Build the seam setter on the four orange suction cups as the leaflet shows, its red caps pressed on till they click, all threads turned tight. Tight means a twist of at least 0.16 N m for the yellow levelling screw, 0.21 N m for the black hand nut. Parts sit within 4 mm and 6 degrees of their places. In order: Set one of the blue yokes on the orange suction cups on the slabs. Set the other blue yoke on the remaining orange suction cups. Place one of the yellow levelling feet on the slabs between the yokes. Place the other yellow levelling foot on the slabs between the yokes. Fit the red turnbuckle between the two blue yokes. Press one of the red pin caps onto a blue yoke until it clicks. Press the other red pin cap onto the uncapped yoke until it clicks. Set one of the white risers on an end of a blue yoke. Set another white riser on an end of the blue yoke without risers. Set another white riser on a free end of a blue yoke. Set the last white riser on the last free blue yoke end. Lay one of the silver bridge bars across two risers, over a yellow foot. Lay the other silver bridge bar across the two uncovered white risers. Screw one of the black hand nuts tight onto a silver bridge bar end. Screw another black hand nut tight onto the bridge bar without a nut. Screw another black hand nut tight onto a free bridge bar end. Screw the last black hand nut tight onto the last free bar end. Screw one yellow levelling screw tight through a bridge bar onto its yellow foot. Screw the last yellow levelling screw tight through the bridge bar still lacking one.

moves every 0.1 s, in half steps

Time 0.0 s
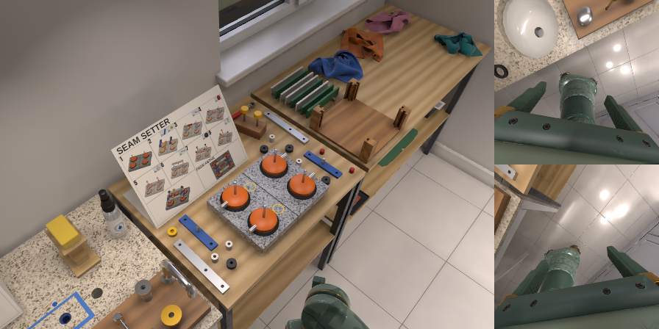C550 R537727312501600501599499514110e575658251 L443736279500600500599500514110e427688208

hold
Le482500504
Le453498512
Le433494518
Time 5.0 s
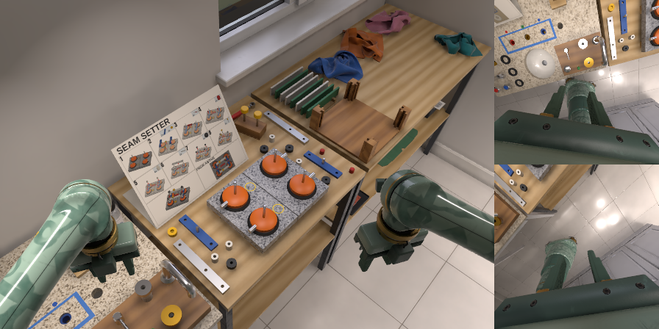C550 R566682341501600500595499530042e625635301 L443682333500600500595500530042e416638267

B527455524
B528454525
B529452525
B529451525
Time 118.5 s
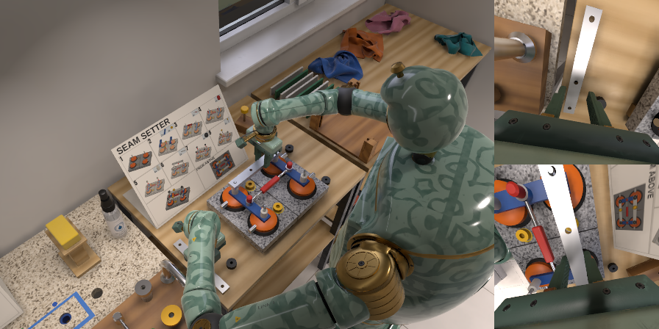C550 R516751460500600501428499569028e581708489 L476770380499600501569500572040e487701308

hold
hold
hold
R502504500500500500500
R502510500502500498510
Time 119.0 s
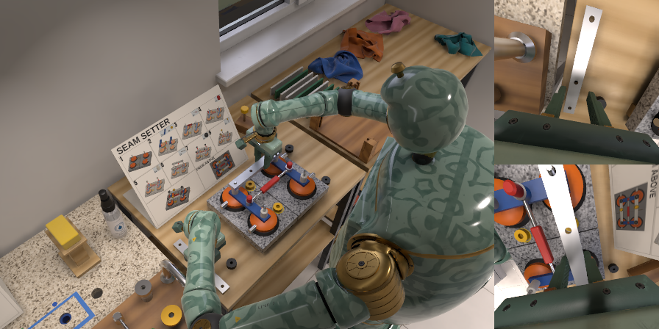C550 R516752460500600501428499569028e582709489 L476770380499600501569500572040e487701308

R500508498
hold
hold
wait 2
R502474500 L498516498
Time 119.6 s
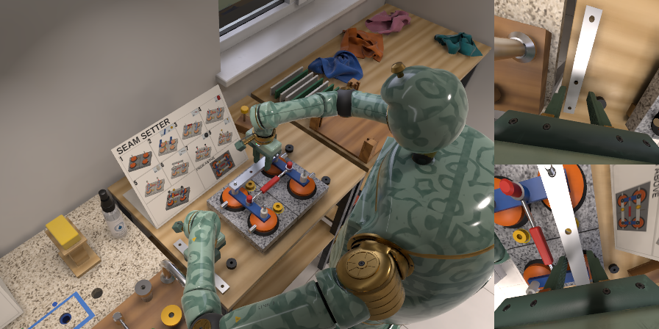C550 R516753460501600502428499569038e581709488 L476770380499600501569500572040e487701308

R507452505 L496534498
R528448523 L496546500
R554458545 L498548500
R574480559498500500500e580488543 L502536500500500500500
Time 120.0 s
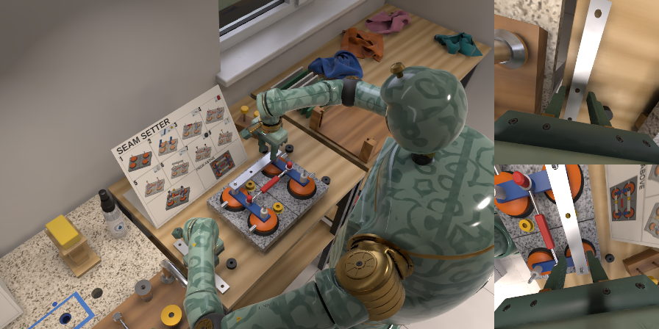C550 R522743465500600502428499569038e586702495 L475780379500600501569499572040e488705310

R583502567498500500500e598502535 L502518500500500500477
R585512570 L502508498
R585512570500500500500
R585512568498500500500
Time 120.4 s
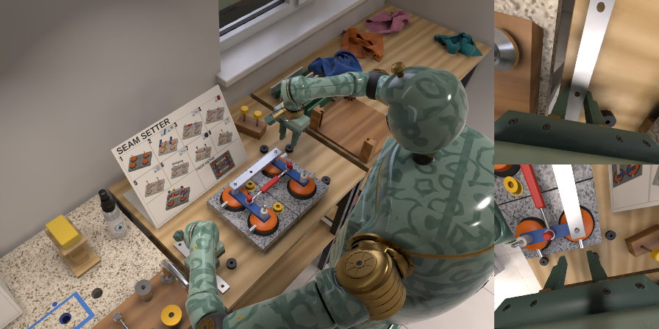C550 R540744480499600501428499569038e608701501 L475782380500600501570499572028e489707310

R580512565 L500500500
R557522547500500500500
R532528525
R513520511
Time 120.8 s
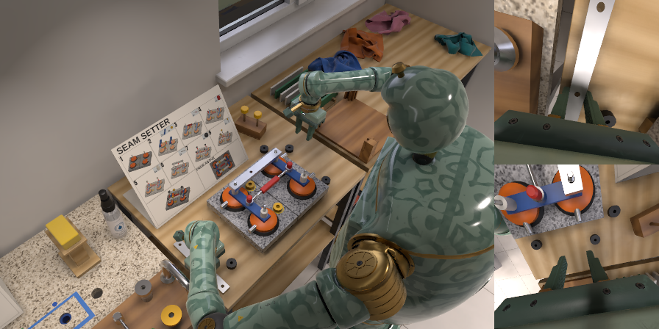C550 R553749490499600500428499569038e624698502 L475782380500600501569500572028e489707310

R504506504
hold
hold
hold
L500476500
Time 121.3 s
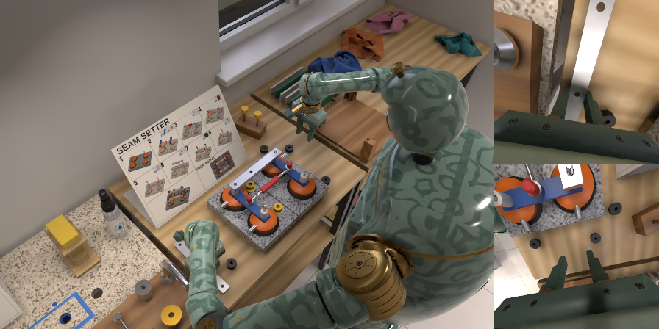C550 R553750490499600500428499569038e625698502 L475782380500600501569500572028e489707310

L500448500
L502416502
L508396503500504500500
L525398514500512500500
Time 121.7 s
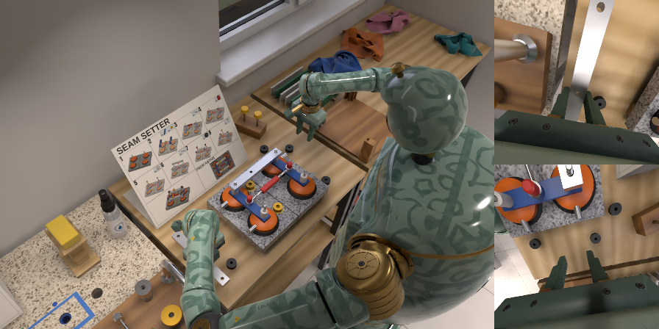C550 R553750490499600500428499569038e625698502 L476766380500600501570500571028e486699308

L549410526500520500500
L572432538500528500500
L586454544500536500500
L591466550500542500500
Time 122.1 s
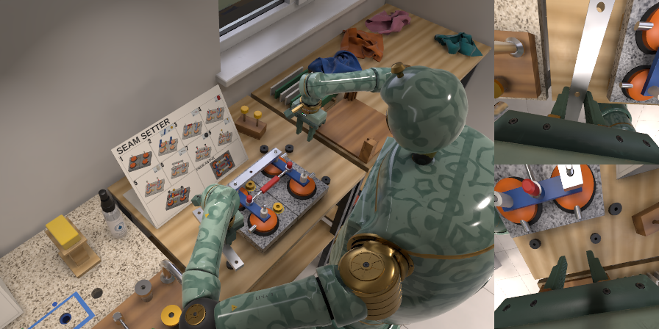C550 R553750490499600500428499569038e625698502 L490751387499600501583500556028e483693314

L589470554500544500500
L579472555500548500500
L569474556500550500500e501498576
L559478553500550498500e507504572
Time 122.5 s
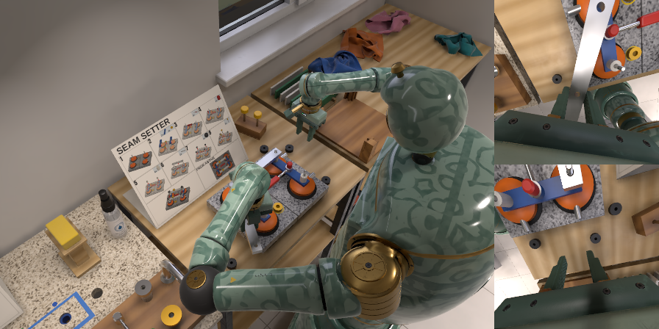C550 R553750490499600501428499569038e625698502 L507746399499600501597500523028e482691330

L549478552502548500500
L543478552502548500500
L539480553502550500500
L535482551502550500500
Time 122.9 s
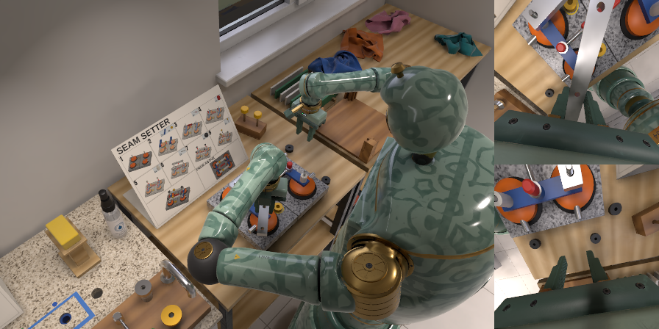C550 R553750490499600501428499569038e625698502 L517741410500600501599500485028e484691345

L533482549502548500500
L531482549502548500500e523506556
L531486549500548502500e527510554
L531496547500548502500
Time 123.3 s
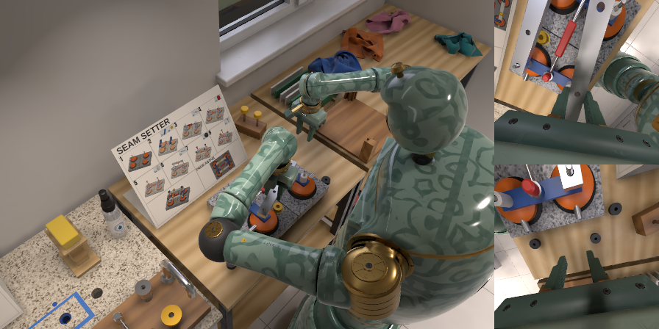C550 R553750490499600501428499569038e625698502 L524738421500600500587500450028e490692357

L530508545502544500500
L521524530502530500500
L509534513502514500500
L502524504502504500500
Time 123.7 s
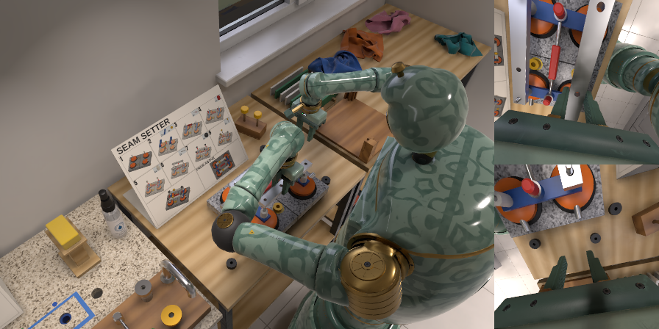C550 R553750491499600500428499569038e625698502 L529743428500600501572501431028e495697364

hold
hold
hold
hold
L502506498
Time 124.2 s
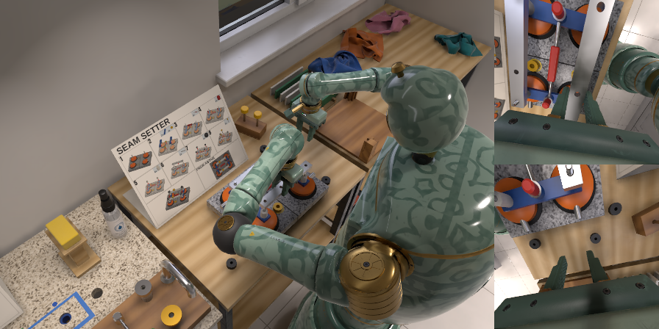C550 R553750490499600500428499569038e625698502 L529744428500600501572501431028e495698364

L504512498
L502514500500502500500
L502512500
hold
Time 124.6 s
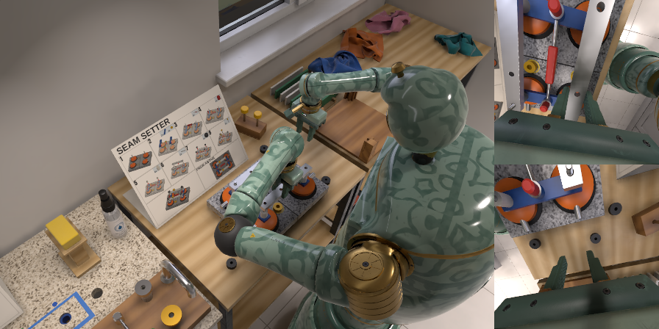C550 R553750490499600500428499569038e625698502 L529747428499600501572501430028e496700363

hold
hold
L500504500
L500512500
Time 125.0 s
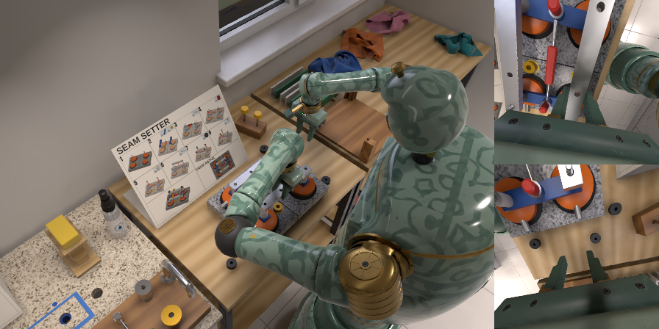C550 R553750490499600500428499569038e625698502 L529748428499600501572501430028e496701363

L500516498498500500500
L500516498
L500508500
hold
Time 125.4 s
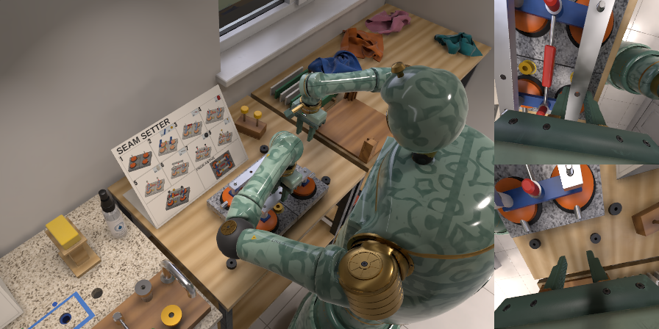C550 R553750490499600500428499569038e625698502 L529751428499600500572500430028e497703363

L502498500
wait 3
L500504500
L500512498500500502510
L500510498
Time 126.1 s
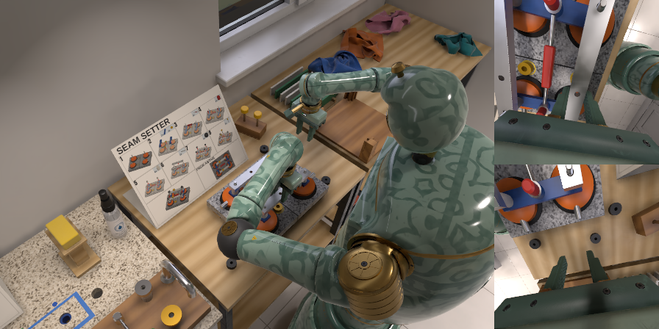C550 R553750490499600500428499569038e625698502 L529753428499600500572501430035e498704363

hold
hold
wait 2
R505504491500478500506 L502476500e496492502
R512508483500450500500 L497456494
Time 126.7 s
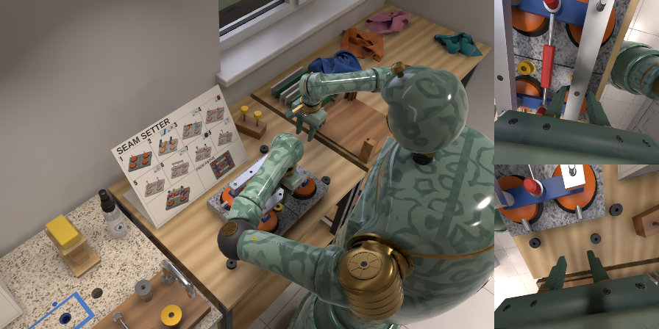C550 R553750490499600500423499564044e625698502 L529751428498600500572501430038e498703363

R522510474500426500500e515514493 L475458470
R527512467500406500500 L452470442
R527516463500398502500 L441482423500500498500
R527516463500398502500 L436492418e463500407
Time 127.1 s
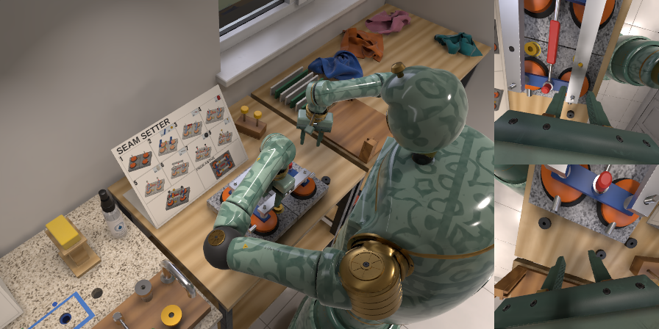C550 R559753483499600500400499504044e630701501 L520744418499600500572501430038e490698352

R529516465502398500500 L436496418500500498500
R529514465502396500500 L436496418
R529514463500396500500 L434496418
R529516465500396500500 L434498418500498500500e493504402
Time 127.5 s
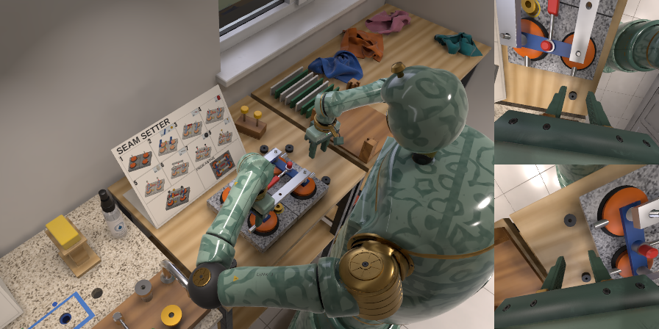C550 R565757476499600501426500432044e634702499 L506743400499600501572501430038e484698331

R527518465500396500500 L438506421e501510405
R529520463500396500500 L445516429500500500500
R527530465500398500500 L466530455
R525540468500404500500e518524482 L484536479
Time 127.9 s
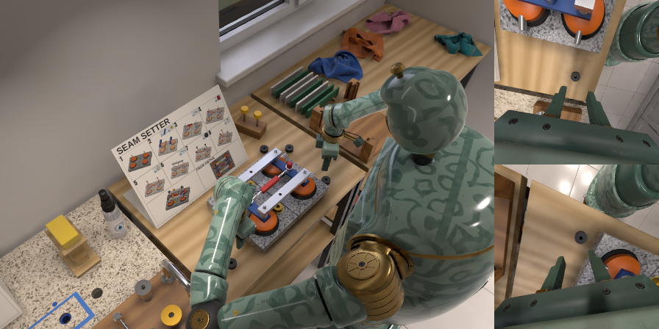C550 R571762468499600501496501400044e637704497 L494747386500600502572501431038e486701313

R518544478500434500500 L495524494
R511540489500468500500
R504524496500488500500 L500500500
R502508500 L500500500
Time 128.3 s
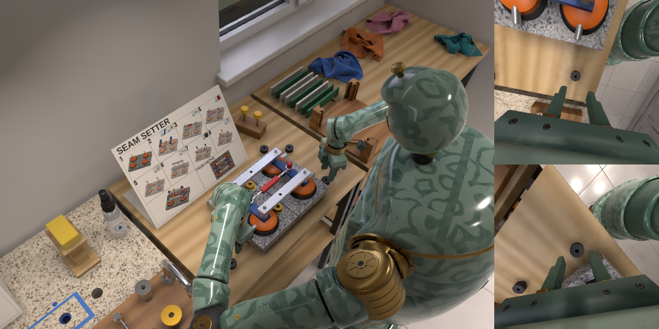C550 R573770465499600501528501404044e639709494 L494750385500600501572501431038e487703312

hold
hold
hold
R500514500
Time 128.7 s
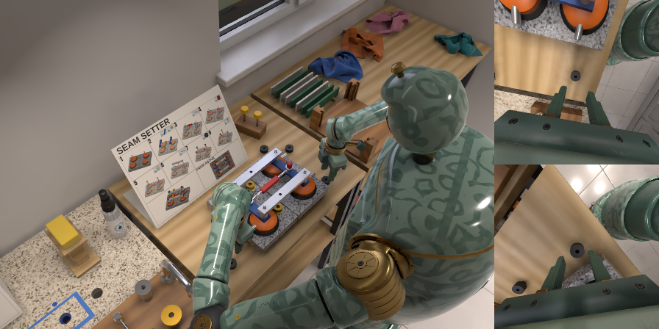C550 R573770465499600501528501404044e639708494 L494750385500600501572501431038e487703312

R502528498
R502538498
R502542498
R502532500500500502500
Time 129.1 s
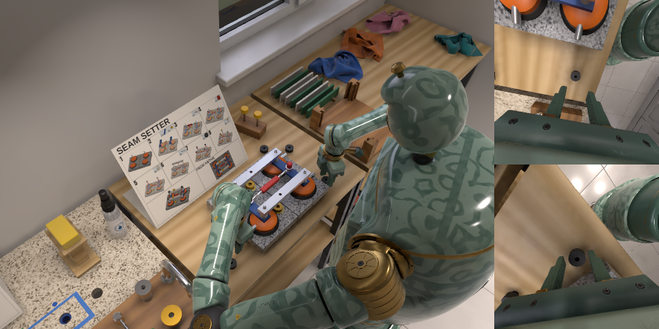C550 R573779465499600500528501404044e640712492 L494750385500600501572501431038e487703312

R500516500
R500506500
hold
hold
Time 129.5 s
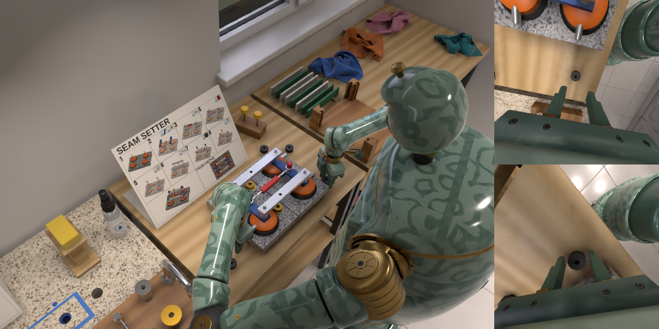C550 R573780465499600500528501404044e640713491 L494750385500600501572501431038e487703312

R500498500500500500480
hold
hold
hold
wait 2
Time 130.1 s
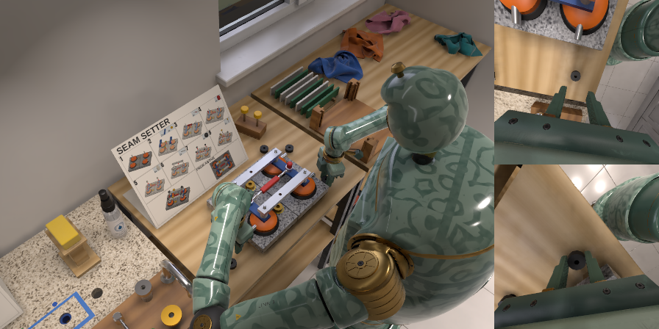C550 R573780465499600500528501404031e640713491 L494750385500600501572501431038e487703312

R500476500500500500504
R500448498
R493422495500494500500
R487406491500486498500
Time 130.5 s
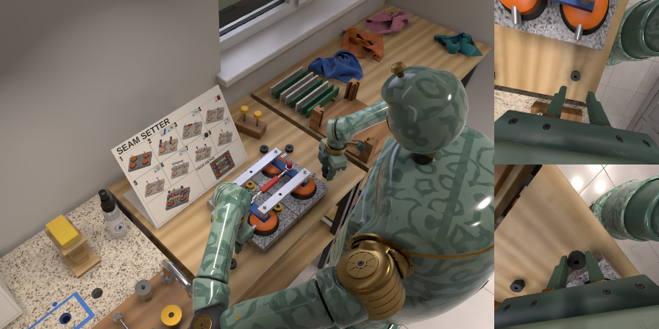C550 R572767464498600501531501405031e639709494 L494750385499600501572501431038e487703312

R477408486500476498500
R466420479500468500500
R462434475500464500500
R462444475500462498500
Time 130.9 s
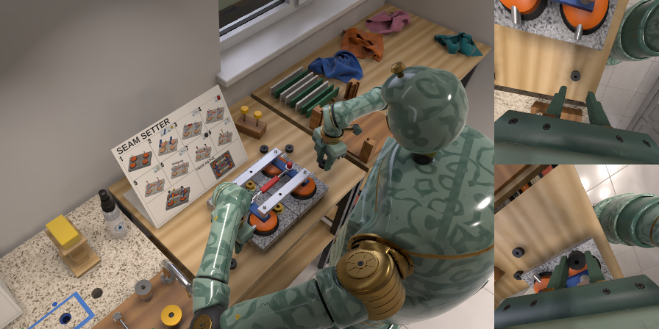C550 R565751460499600501553501415031e628707498 L494750385499600501572501431038e487703312

R462450475500462498500
R464452475500464500500
R464454475500464500500
R464454477500464500500
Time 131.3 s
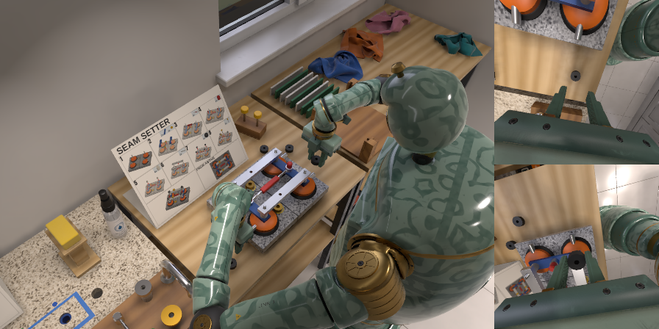C550 R557741454499600501574501433031e612705500 L494750385499600501572501431038e487703312

R462456477500464500500
R464462477500466500500
R476486484498476500500
R487510491498488500500e489522487
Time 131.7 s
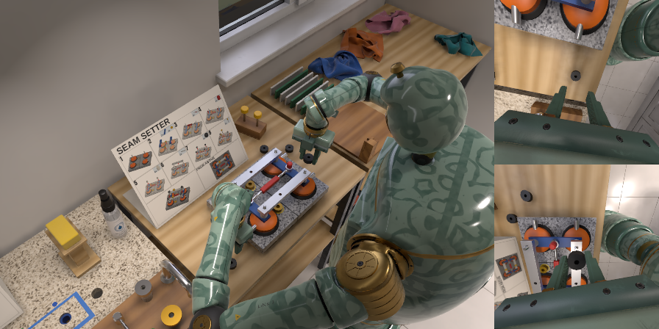C550 R550736451499600500587501451031e600702499 L494750385500600501572501431038e487703312

R496512496500494500500
R500504498
hold
hold
hold
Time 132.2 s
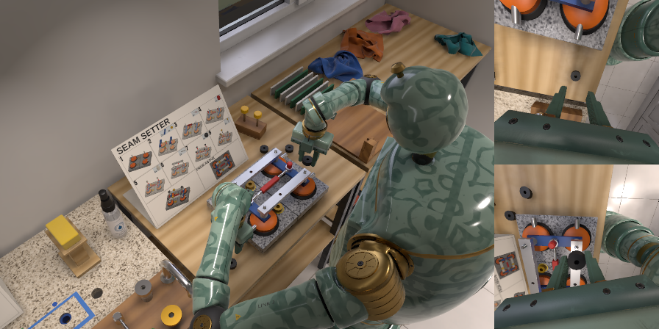C550 R550737450499600501588501452031e599705498 L494750385500600501572501431038e487703312

R500512500
R498526498
R500532498
R500532500500500502500
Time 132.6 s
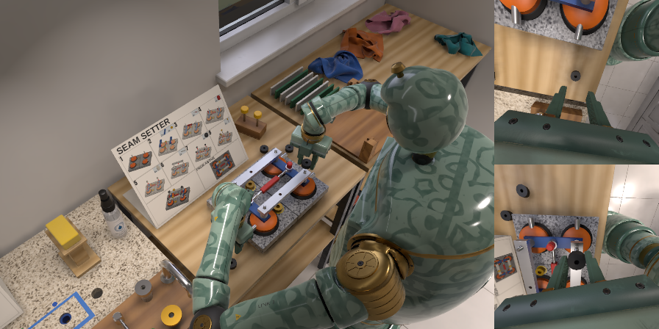C550 R550741450500600501588501452031e601709496 L494750385500600501572501431038e487703312

R500526500
R500518500
R500508500
hold
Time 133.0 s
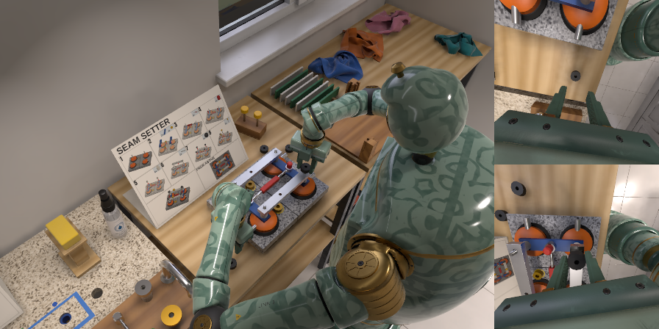C550 R550746450499600501588501452031e603713494 L494750385500600501572501431038e487703312

hold
R500504500
R500510500500504500500
R500508500500526500500
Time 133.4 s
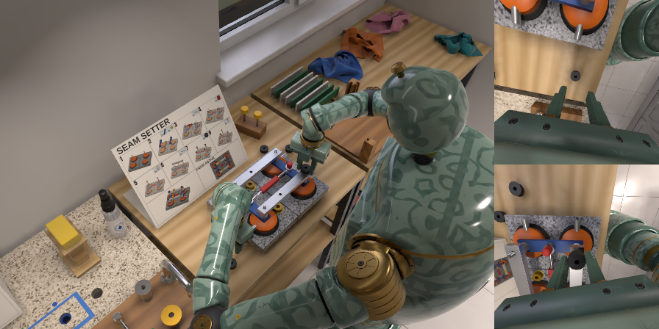C550 R550747450499600500586501449031e604713494 L494750385499600501572501431038e487703312

R498502500500552500500e500496502
R498502500500580500500
R498502500500600500500
R498502500500610500500
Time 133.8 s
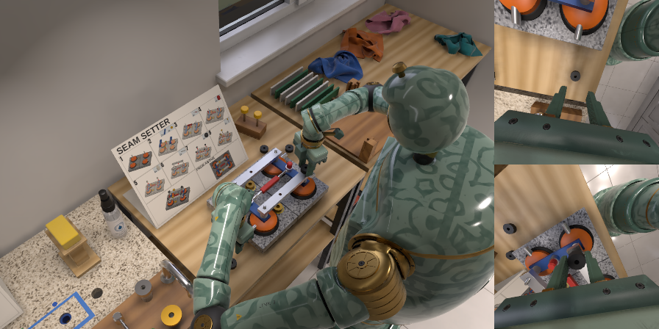C550 R550747450499600500539501408031e603710496 L494750385499600501572501431038e487703312

R498502500500612500500e497482510
R498502500500610500500
R498502500500612500500
R498502500500612500500e497484508
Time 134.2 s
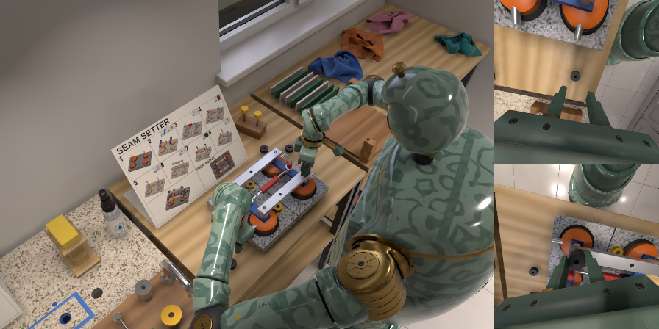C550 R550747450499600500459500409031e602705498 L494750385499600501572501431038e487703312

R498502502500612500500
R498502502500610500500
R498502502500610500500
R498502502500612500500e496486504
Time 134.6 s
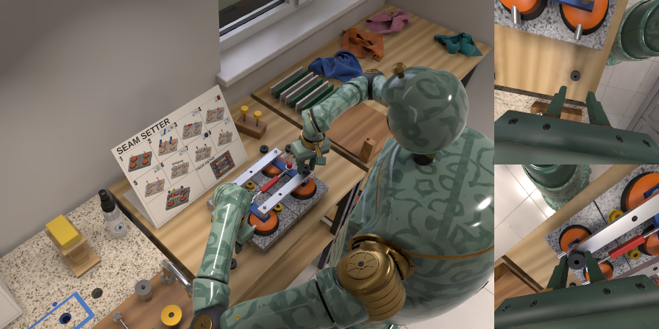C550 R550747450499600501405499468031e601701500 L494750385499600501572501431038e487703312

R498502502498612500500
R498502502498612500500
R498502502500612500500
R500500502500610500500
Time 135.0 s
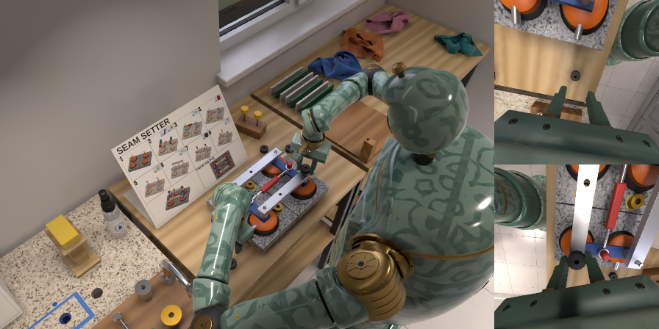C550 R550747450499600501413498549031e601697501 L494750385499600501572501431038e487703312

R500500502500610500500e498490504
R500500502500612498500
R500500502500612500500
R500500502500612500500
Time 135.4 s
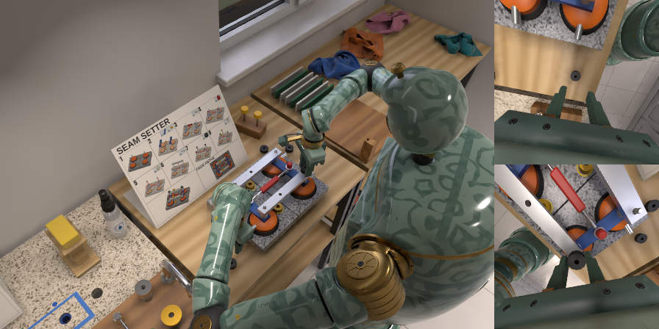C550 R550747450499600501477499597031e600695502 L494750385499600501572501431038e487703312

R500500502498612500500
R500500502498612500500
R500500502498612500500e498490500
R500500502500610500500
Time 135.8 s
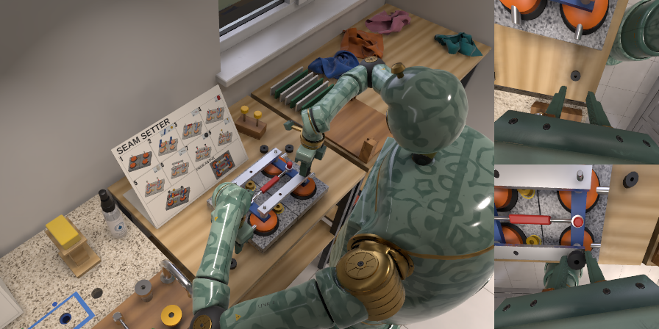C550 R550747450499600501556500583031e599691503 L494750385499600501572501431038e487703312

R500500500498606500500
R500500500498592500500
R500500500500568500500
R500500500500538500500
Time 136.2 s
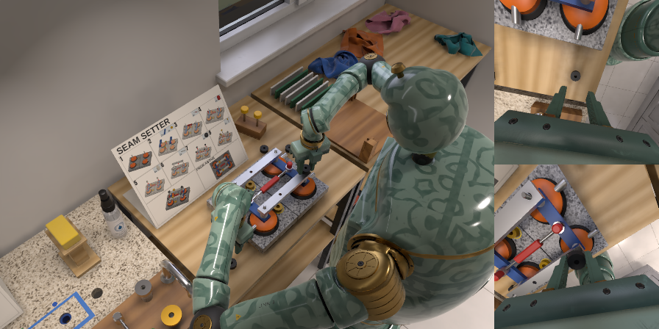C550 R550747450499600501593501536031e598689503 L494750385499600501572501431038e487703312

hold
hold
R500500500500500500510
R500500500500500500509
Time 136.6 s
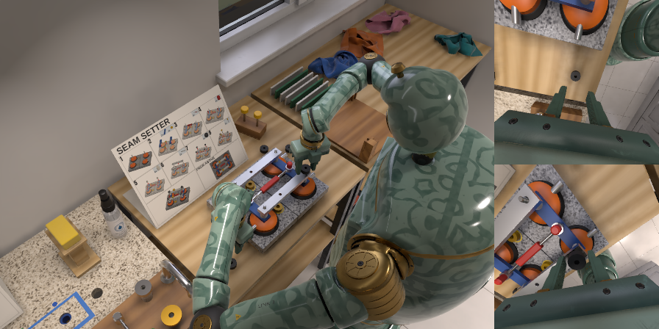C550 R549747450499600501594501534041e598688503 L494750385500600501572501431038e487703312

R500500500500496500500
R500498500500474500500
R500498500500448500500
R502500500500420500500e506516497
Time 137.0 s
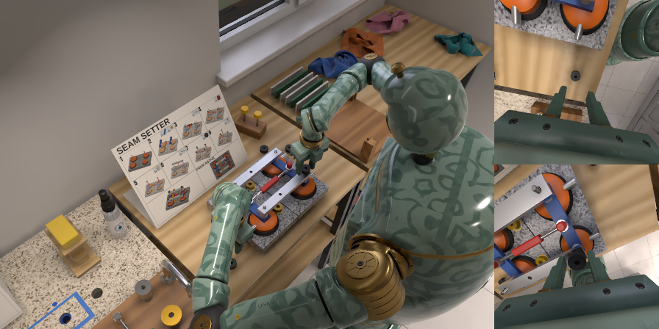C550 R549747450499600501581500558040e598689503 L494750385500600501572501431038e487703312

R502500500500400500500
R502500500500392500500
R500500498500390500500
R500500498500390500500
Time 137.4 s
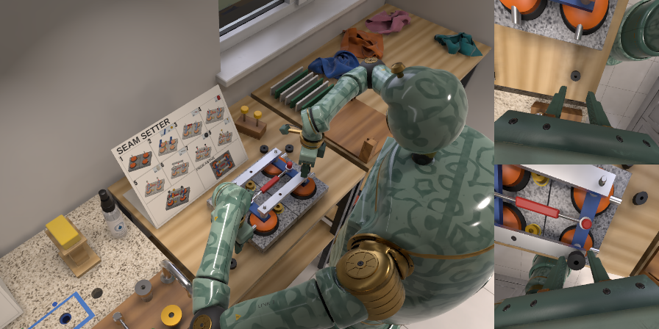C550 R549747450499600501513500599040e599692503 L494750385500600501572501431038e487703312

R500498500500392500500e506518495
R502498500500392500500
R502500498500390500500
R500500498500390502500
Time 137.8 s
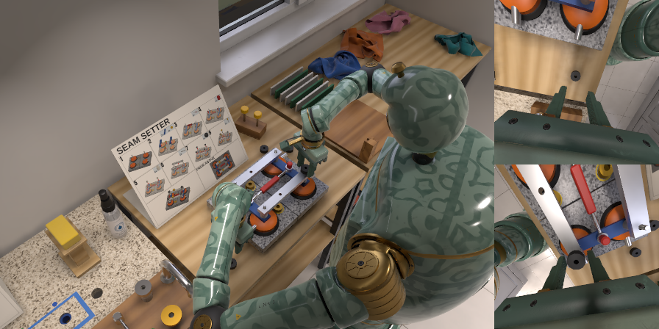C550 R550747450499600500436499577040e600695502 L494750385500600501572501431038e487703312

R500500500500390502500
R502500500502390500500
R500498500502390500500e501520494
R500498500500392500500
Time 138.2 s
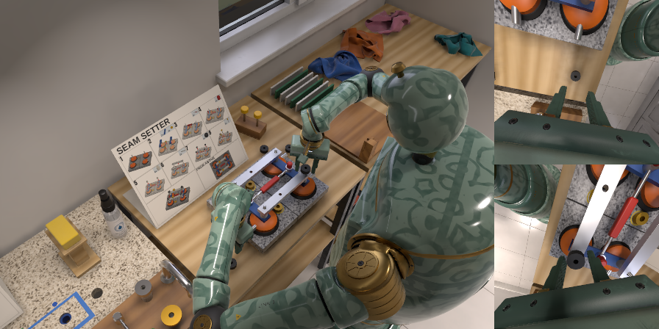C550 R549747450499600501400499506040e601699501 L494750385500600501572501431038e487703312

R502500500500392500500
R500500500500390502500
R500500500500390502500
R502500498500390500500e503522492
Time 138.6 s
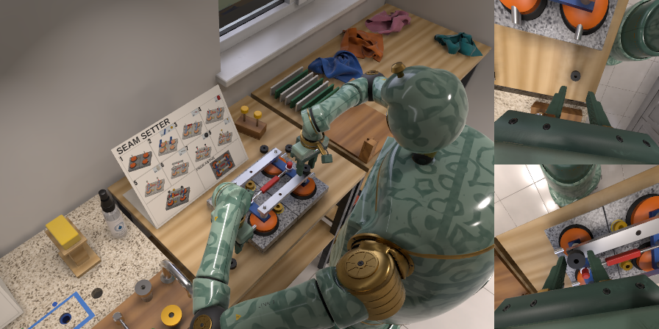C550 R549747450499600500428499430040e602702500 L494750385500600501572501431038e487703312

R502500498500390500500
R500500500500390500500
R500498500502390502500e503522490
R500498500500392502500
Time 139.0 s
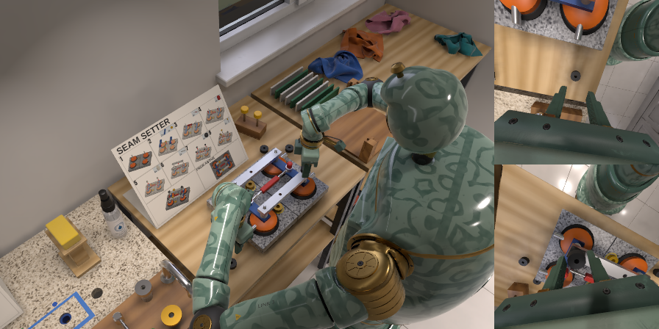C550 R549747450499600501503501400040e602707498 L494750385500600501572501431038e487703312

R500500500500390500500
R500500500500392500500e503524486
R502500498500394500500
R502500498500412500500
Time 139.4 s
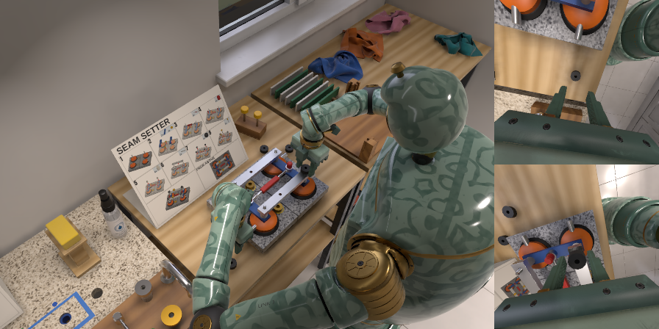C550 R549747450499600500574501432040e603712495 L494750385500600501572501431038e487703312

R500500500500434500478
R500500500500464500500
hold
hold
